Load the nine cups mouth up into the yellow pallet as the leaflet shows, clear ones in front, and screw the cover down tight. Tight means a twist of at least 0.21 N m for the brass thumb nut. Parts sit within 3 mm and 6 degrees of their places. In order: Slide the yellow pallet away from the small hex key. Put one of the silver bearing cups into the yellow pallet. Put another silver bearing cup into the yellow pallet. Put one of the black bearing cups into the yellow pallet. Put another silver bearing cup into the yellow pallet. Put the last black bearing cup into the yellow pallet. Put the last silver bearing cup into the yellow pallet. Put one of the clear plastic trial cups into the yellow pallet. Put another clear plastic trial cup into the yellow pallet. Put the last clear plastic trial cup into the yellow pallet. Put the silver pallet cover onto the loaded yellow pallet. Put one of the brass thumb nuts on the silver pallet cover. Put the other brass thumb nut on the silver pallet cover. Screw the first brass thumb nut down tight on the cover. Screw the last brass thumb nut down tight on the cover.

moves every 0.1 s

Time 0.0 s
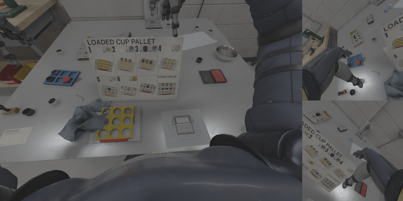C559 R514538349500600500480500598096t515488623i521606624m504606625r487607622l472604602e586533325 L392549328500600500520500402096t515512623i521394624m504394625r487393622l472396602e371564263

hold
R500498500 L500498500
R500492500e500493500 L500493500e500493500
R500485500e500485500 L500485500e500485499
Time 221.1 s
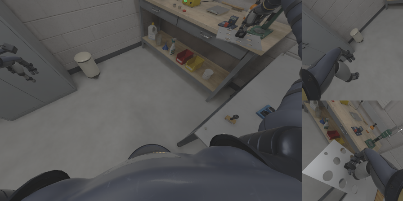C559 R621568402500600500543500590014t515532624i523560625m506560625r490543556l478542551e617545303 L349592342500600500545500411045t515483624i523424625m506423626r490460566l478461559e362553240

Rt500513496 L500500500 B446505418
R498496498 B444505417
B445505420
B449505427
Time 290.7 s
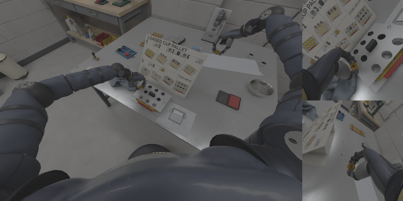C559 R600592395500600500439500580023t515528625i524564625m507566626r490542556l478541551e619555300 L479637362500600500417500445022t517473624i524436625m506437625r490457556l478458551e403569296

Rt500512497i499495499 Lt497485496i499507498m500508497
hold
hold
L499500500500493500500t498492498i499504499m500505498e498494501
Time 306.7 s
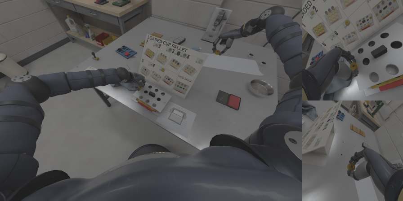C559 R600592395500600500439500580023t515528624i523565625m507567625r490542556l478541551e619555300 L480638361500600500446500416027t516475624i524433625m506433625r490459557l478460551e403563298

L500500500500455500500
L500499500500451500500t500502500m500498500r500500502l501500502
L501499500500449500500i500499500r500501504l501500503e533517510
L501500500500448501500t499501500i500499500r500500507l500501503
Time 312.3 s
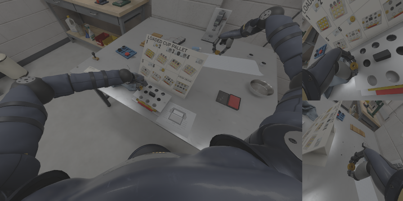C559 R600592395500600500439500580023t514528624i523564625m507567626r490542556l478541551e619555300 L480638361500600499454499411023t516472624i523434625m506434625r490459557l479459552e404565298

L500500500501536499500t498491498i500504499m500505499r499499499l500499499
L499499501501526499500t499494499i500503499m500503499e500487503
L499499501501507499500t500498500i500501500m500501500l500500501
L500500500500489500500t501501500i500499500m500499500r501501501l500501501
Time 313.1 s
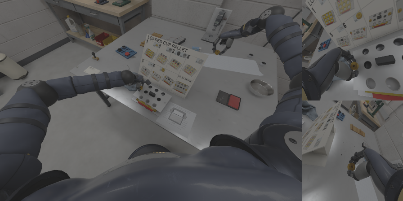C559 R600592395500600500439500580023t514528624i523564625m507567626r490542556l478541551e619555300 L479638361500600500485500401031t515476624i523430625m506430626r491459557l478459552e406569298

L502499500500449500500t500501500i501499500r500501502l501502502e533517510
L501500500500448501500i501499500r499499505l501501505
L500500500500448501500t500501500r499500505e544512511
L500500499500449501500t500495500i500504500m501505500r500500507l500500506
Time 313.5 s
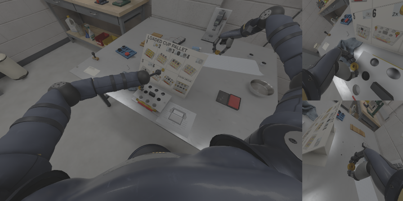C559 R600592395500600500439500580023t514528624i523564625m507567626r490542556l478541551e619555300 L479638361501600500549499413032t515477624i524429625m506430626r490459562l479461556e420575302

Rt502511497i499495499m500494498 L501499499500449501500
L501500499499450501500t500499500i500505500r500500503l500500502e550508504
L500500499499458501500t501496499i500499500m500500499e542500504
L500500499500471501500t502491497i500501499m499502498r500500498l500500498e529493504
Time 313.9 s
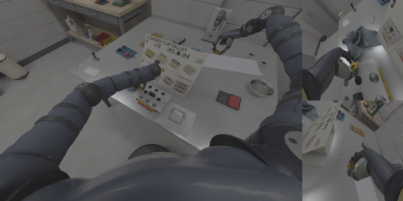C559 R600592395500600500440500580023t515528624i523565625m507567626r490542556l478541551e619555300 L479638361500600500595500469026t515474624i524433625m507433625r490460566l478461560e439578304

L500500500500489500500t502485496i499504498m499505497r500500497l501500497
L499499500500508500500t501490498i499503499m500505499r500500497
L499499500500528500500t502490497i499504499m500506498r500500497l501499497
L499499501500543500500t501488497r500500497
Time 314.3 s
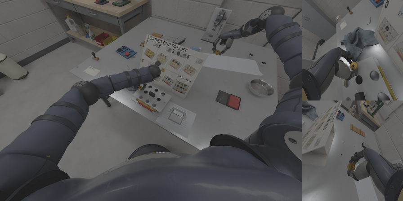C559 R600592395500600500440500580023t515528624i523565625m507567626r490542556l478541551e619555300 L480638361500600500591500458023t515472624i523434625m506434625r490460563l479460556e437577305

L499499501500549500500t501486496i500506499m500506498r500500497l500500498
L499499500501550500500i500505499r500500497l500500498
L500499500501551500500t500484496i500506499m500507498l500500498e454487492
L500499501500551500500i499505499r500499497l500499498
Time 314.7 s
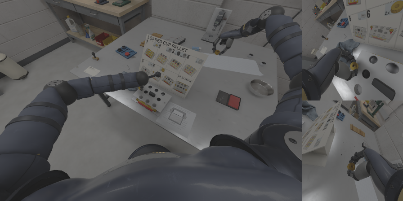C559 R600592395500600500439500580023t515528624i523565625m507567626r490542556l478541551e619555300 L480638361500600500540500408023t515472624i524435625m506435625r490460559l479460554e418573302

L500499501500551499500
L500499500500550499500e466484490
L500499500500548499500t501485496m500506498r499499499l500499499
L500499500500545499500t500487497i500504499m500505498
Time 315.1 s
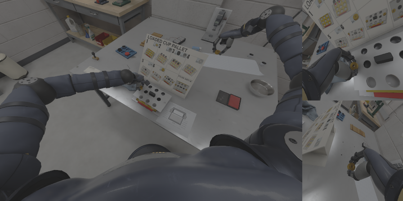C559 R600592395500600500439500580023t515528624i523565625m507567626r490542556l478541551e619555300 L480638361500600499469499405023t515472624i523435625m506435625r490459557l478459552e405566299

L500499500500540499500t500488497r500499499l500499499e492480500
L500499500501534499500t500489497m500505498r500499499
L500499501501522499500t500490497i499504499
Lt499493498i499502499m500503499r500499499
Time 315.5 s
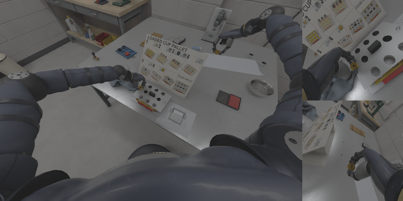C559 R600592395500600500439500580023t515528624i523565625m507567626r490542556l478541551e619555300 L479638361500600500428500431023t515472624i524434625m506435625r490458556l478458551e403561299

hold
Lt499490498i500503499m500504499
L500499500t499491498m500503499
L500499500500496500500t500496499i500501500m500502500
L500499500500489500500t500501500i499500500m500499500
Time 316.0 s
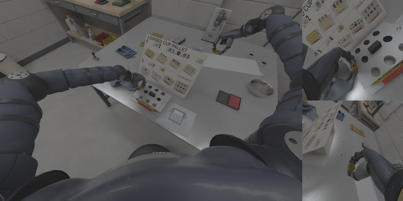C559 R600592395500600500439500580023t515528624i523565625m507567626r490542556l478541551e619555300 L479638361500600500431500428024t515473624i524434625m506434625r490457556l478458551e403561299

L501500499500478500500t500502500i499498500m500498500e499511497
L500500499500467500500t500503500i500497500m500497500
L500500500500459500500i500497500
L500500501500455500500
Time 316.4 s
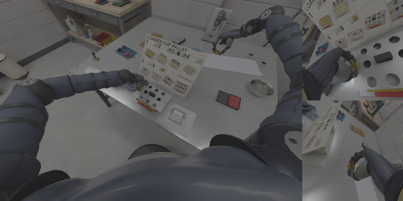C559 R600592395500600500439500580023t515528624i523565625m507567626r490542556l478541551e619555300 L480638361501600500474500403030t514476624i523431625m506431625r490457556l478458551e404567298

L500501500500453501500m500498500r500502504l501502503
L501500500500452501500r500501504l500501503
L501500499500452501500i500499500r500502507l500502505e538513511
L500501499500453501500t501498500i500500501m500502500r500501507l500502506
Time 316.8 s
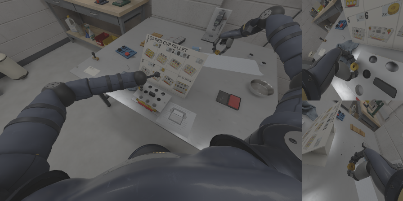C559 R600592395500600500439500580023t515528624i523565625m507567626r490542556l478541551e619555300 L479637362501600501543500410032t514477624i523430625m506430625r490459562l478460555e416574301

L500501499499453501500t501495500i500503500m500505500
L500500499499452501500t501500500e546509506
L501500499499458501500t501499500i500501500m500500499
L501500499499466501500t501494499i500501500m500501499r500500499l501499500
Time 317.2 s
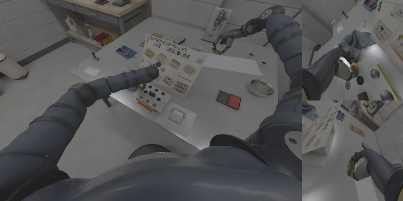C559 R600592395500600500440500580023t515528624i523565625m507567626r490542556l478541551e619555300 L479637362501600500588500453028t515476624i523432625m506433625r490460566l478461559e434578304

L500501498t501486497i500505499m500505498r500500497l501499498
L499500499500500500500t501483496i499508498m500508498
L499500499500519500500t501485496r500500497l501500497
L499500500500535500500t501485496m499509498r500500497e467493499
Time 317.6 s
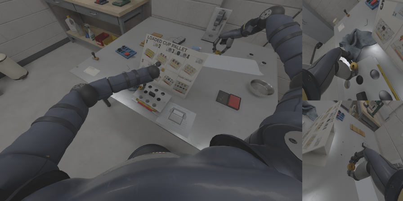C559 R600592395500600500440500580023t515528624i523565625m507567626r490542556l478541551e619555300 L480637361501600500587500452023t516472624i523435625m506434625r490460563l479460557e435579304

L499500500500544500500l500500498
Rt501510498m499493497 L499500499500546500500m500508497r500500497l500500498
L499500499500546500500t499484496m500507497l500500498e458487493
L499500500500546500500t498485496r500499497l500499498
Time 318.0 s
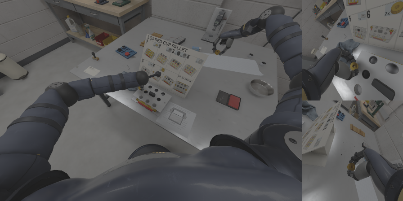C559 R600592395500600500439500580023t515527624i523564625m506566625r490542556l478541551e619555300 L480638361500600500532500405023t517472624i523435625m506435625r491460559l479460554e418575301

L499500500500547500500
L499500500500547499500t498486496i500505499m500506498l500499498e468485491
L499500500500546499500r499499498
L499500500500545499500t498487496i500504499
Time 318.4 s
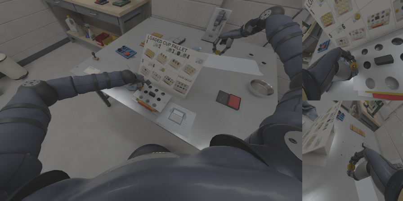C559 R600592395500600500439500580023t515527625i523564625m506566625r490542556l478541551e619555300 L480638361500600499473499404023t516472624i523435625m506435625r490459557l479459552e406569298

L499500500500542499500t498488497m500506498r499499499l500499499e490480500
L499500500500536499500t498489497m500505498
L499500501501519499500t499495499i500502500m500503499e501484504
L499500501501499499500t501500500i500499500m500501500l500501501
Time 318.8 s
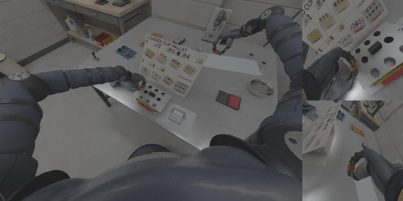C559 R600592395500600500439500580023t515527625i523564625m506566625r490542556l478541551e619555300 L480638361500600500432500427023t516473624i524434625m506434625r490458556l478458551e403561298

L500501500500481500500t500502500i500498500m500498500e499511497
Rt500511497m500495498 L499501500499468500500t500502500i500497500m500497500
L499500501500459500500t500503500i500497500m500497500
L500499501501454500500t500502500l501500500
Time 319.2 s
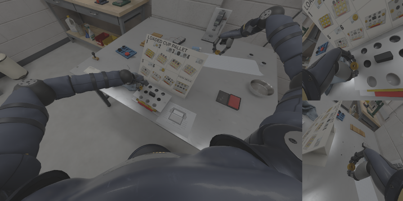C559 R600592395500600500439500580023t515527624i523564625m506566625r490542556l478541551e619555300 L479638361500600500475500403030t516476624i524431625m506431625r489458556l478459552e405567298

L501499500501453500500r500501501l501500501
L502499500500453500500i500499500m500499500r500500503l500500503e533515510
L501500500500453501500t499501500r500501504l500501503
L501500500500453501500t499499500i500501500m500502500r500501508l501502507
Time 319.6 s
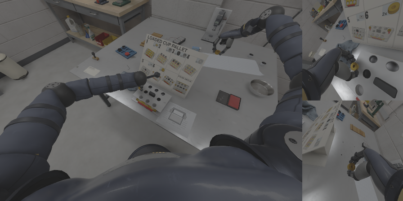C559 R600592395500600500439500580023t515527624i523564625m506566625r490542556l478541551e619555300 L479638361501600501543500410032t516477624i524430625m506430625r490459560l478460555e416575301

L501500499499452500500t499495500i500504500m500505500e545511508
L501500499499453500500
L501500499499458501500t500499500i500499500m501500500
L500501499499466501500t501495499i499500500m500501499l500499499e535501504
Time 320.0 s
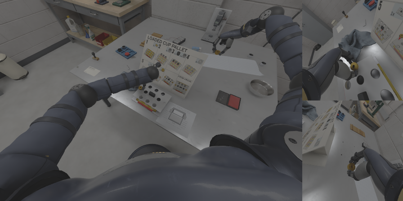C559 R600592395500600500439500580023t515527624i523564625m506566625r490542556l478541551e619555300 L479638361501600500589499454027t514475624i524432625m506433625r490460565l479461560e434579303

Lt502489497i499503499m500504498r500500497l501500498e517492505
L500499500500500501500t502484495i499507498m500507497l501500497
L500499500500519500500t502485496r500500497l501499497
L499499501500535500500t502485496i500507499m500508498r500500497l501499497e467492499
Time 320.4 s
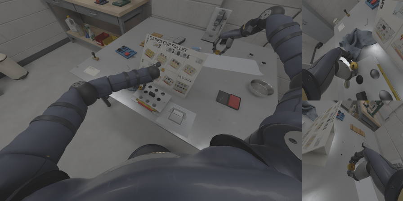C559 R600592395500600500440500580023t515527624i523564625m506566625r490542556l478541551e619555300 L480638361500600500584500446023t515472624i523434625m506434624r490460562l479460556e435577304

L499499501500544500500
L499499501500547500500r500500497l500500498
L500499500500547499500i499505499m500506498l500500498
L500499500500547499500t501486497i499504499r500499497l500500498
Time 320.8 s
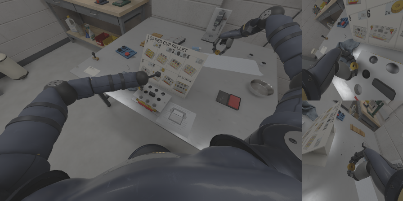C559 R600592395500600500439500580023t515527624i523564625m506566625r490542556l478541551e619555300 L479638361500600500532500405023t515472624i524435625m506435625r490460559l479460554e418573302

L500499500500547500500t500487497m500505498l500499498
L500499500501547500500t500488497m500504498r500499498l500499498e469485491
L500499500500546499500t499490497i500503499r500499498
L500500500500545499500t499491498m500503499l500499499
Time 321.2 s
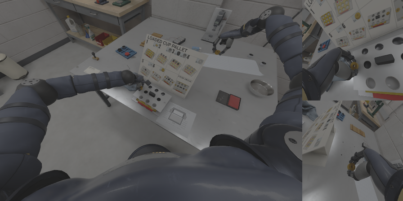C559 R600592395500600500439500580023t515527624i523564625m506566625r490542556l478541551e619555300 L479638361499600499466499406023t515472624i524434625m507435625r490458556l478459552e406568298

L500500500500541499500r500499499
L500499500500536499500t500490497i499504499m500505498r500498499e496481502
L501499500501525499500t500489497
L501499500501511499500
